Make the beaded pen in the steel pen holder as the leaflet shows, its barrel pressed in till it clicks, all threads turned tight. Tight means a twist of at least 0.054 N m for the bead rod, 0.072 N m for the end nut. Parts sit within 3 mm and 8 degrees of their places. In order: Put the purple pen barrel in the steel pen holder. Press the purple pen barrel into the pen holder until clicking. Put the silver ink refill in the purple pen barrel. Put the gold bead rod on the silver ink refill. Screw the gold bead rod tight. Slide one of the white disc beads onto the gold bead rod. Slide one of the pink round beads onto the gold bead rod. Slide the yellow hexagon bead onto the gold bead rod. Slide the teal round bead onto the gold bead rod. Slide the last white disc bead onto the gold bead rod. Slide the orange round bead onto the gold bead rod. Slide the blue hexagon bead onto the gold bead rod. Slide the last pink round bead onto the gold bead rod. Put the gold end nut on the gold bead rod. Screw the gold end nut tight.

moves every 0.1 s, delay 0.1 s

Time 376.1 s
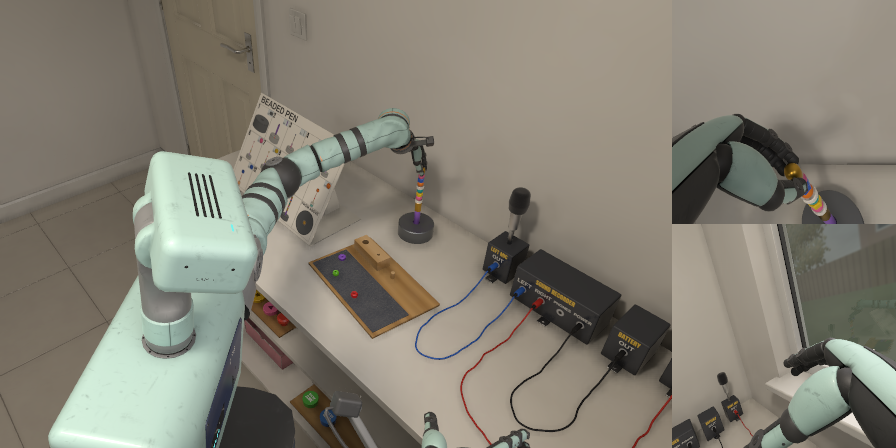C539 R538638330545544578589479460081t513490603i518589604m503590605e448613252 L557695551533594498497499400013t514473604i520447605m505448605e474667500

L499496498501469499500i500505500m500502500
L498497499500494500500t500498499i500501499
L498498500499518500500t502493498i499502499m500504498
L497498501499538500500t502489496i499503498m500506497
L498498501500550500500t501491497i499503499m500505498
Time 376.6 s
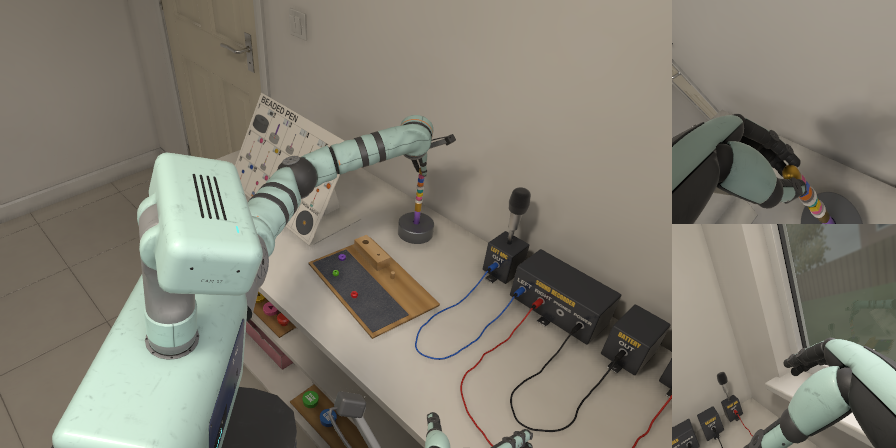C539 R538638330545544578589479461081t513490603i518589604m503590605e448613252 L557695551533594503512499401010t513472605i520450605m505449605e473666501

L499497502500554499500t500491497i499504499
L500497503500553499500t500493498i499503499m500503499
L501497502500544498500t500498499i500501499m500501499
L501497500500530498500t500501500i500499500m500499500
L499497499501506499500t500501500m500498500
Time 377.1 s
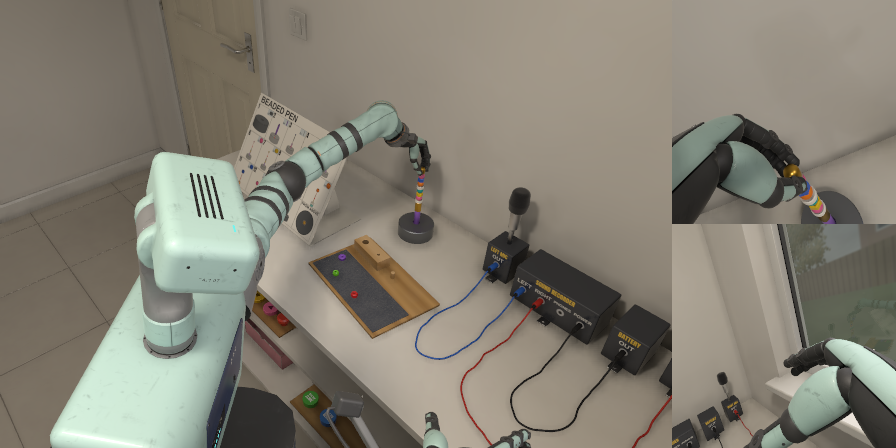C539 R539638330545544578589479460081t513490603i518589604m503590605e448613252 L557695552524594475430499429010t514473604i520450605m505450605e476670500

L497497498501482500500t500501500i500498500m500497500
L496497497500462501500m500498500
L497498496500450500500e489486504
L499499495500446500500
L500499496500447500500t499497500i500502500m500502500
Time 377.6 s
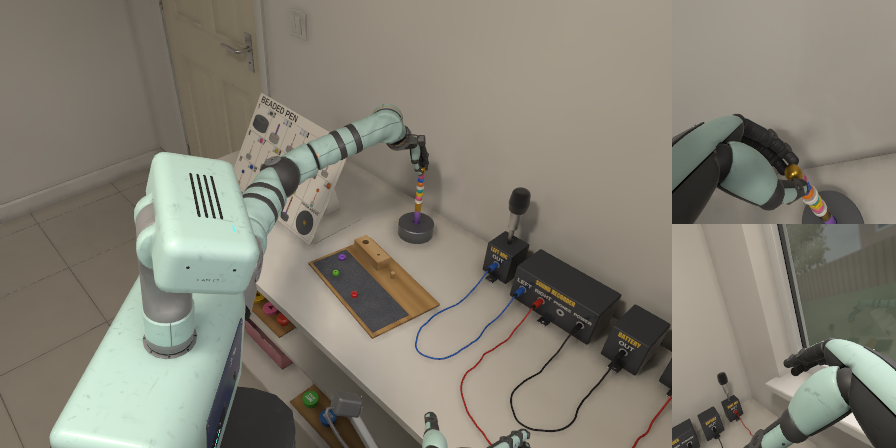C539 R538638330545544578589479460081t513490603i518589604m503590605e448613252 L556694551532594492477499403014t514474605i520448605m505447605e471665501

L500497497500456499500t499495500i500504500m500504500
L499496498501470499500t499495500m500505500
L498497499500494500500t500499500i500501500m500501500
L497498500499518500500t501495498m500502498
L497499501499538500500t501490497i499502499m500504498
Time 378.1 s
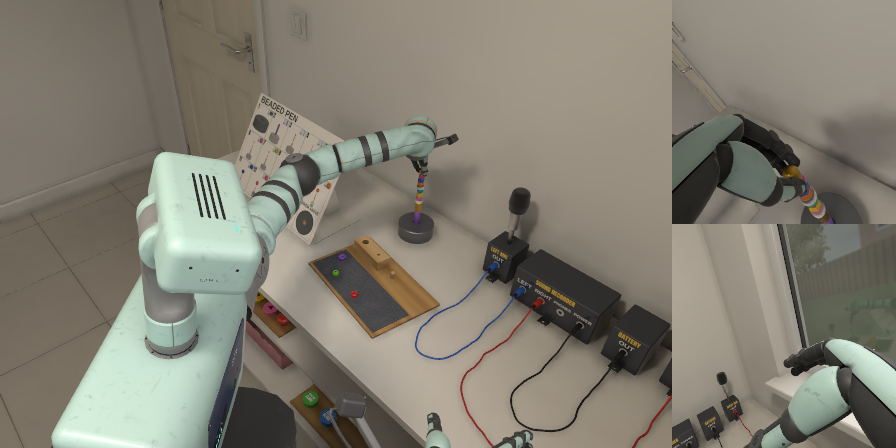C539 R539638330545544578589479460081t513490603i518589604m503590605e448613252 L557694551533594508525500403011t513473605i520450605m505449606e476663500

L499498501500550499500t501488496i499504499m500505498
L499497502500555499500i499505498
L500497503500554499500t499492498i500504499
L501497503500544498500t500498499i500501499m500502499
L501497501500530498500t500501500i500499500m500499500
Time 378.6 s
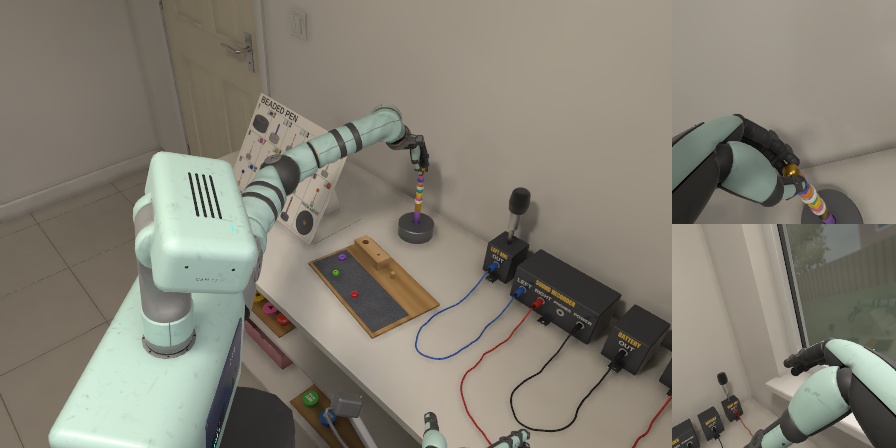C539 R538638330545544578589479460081t513490603i518589604m503590605e448613252 L557694552526594478438499421009t514472605i520450605m506449605e473669501

L499497499501505499500t500501500i500498500m500498500
L497497498501481500500t499501499i500497500m500497500
L496497497500463500500e478492506
L498498495500451500500
L500499494500446500500
